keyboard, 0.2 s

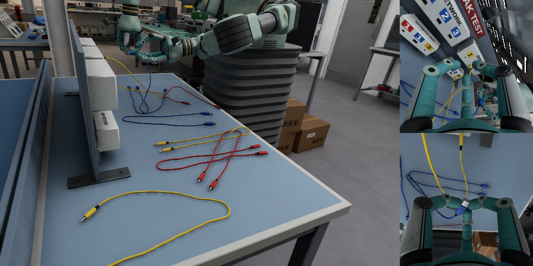R -278 208 1077, -7 100 -2, -3 1 100, 11, tips 0 -18 132, 10 6 131, -9 7 131. L -199 168 931, -95 10 -29, -10 -99 -3, 26, tips 0 21 146, 19 -11 146, -18 -10 146. Base. Camera 384, 4 46 89, 100 -8 0

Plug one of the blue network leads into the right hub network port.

R> a7 r4 s8 q8 j1 x11 thumb 0 1 -1 L> a8 w30 x1
